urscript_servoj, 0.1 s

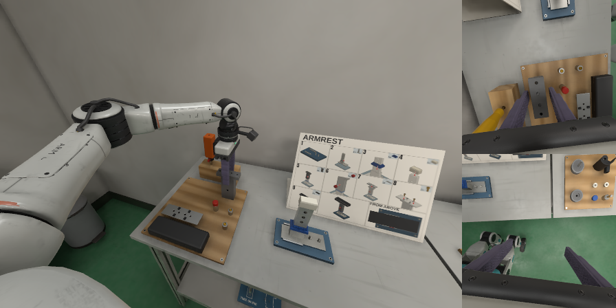R joints -8 115 31 111 -59 100 -148, 343 -375 271, 0 0 -100, 0 -100 0, 128. L joints 101 42 -102 79 -81 88 -44, 544 280 107, 0 0 -100, -98 -19 0, 49. Torso joints 318. Base. Head 30 32. Camera 148 44 499, 74 42 -53, 49 -87 0
servoj([-0.1332, 2.0088, 0.5324, 1.9397, -1.0210, 1.7381, -2.5760]) # right
rq_move(0) # right
servoj([1.7671, 0.7409, -1.7760, 1.3743, -1.4178, 1.5331, -0.7611]) # left
rq_move(157) # left
set_torso([0.318])
set_base([0.000, 0.000, 0.0000])
set_head([0.5163, 0.5573])

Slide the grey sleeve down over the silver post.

servoj([1.7477, 0.7447, -1.7798, 1.3809, -1.4293, 1.5104, -0.7570]) # left
set_base([0.000, 0.000, 0.0001])
set_head([0.5136, 0.5582])
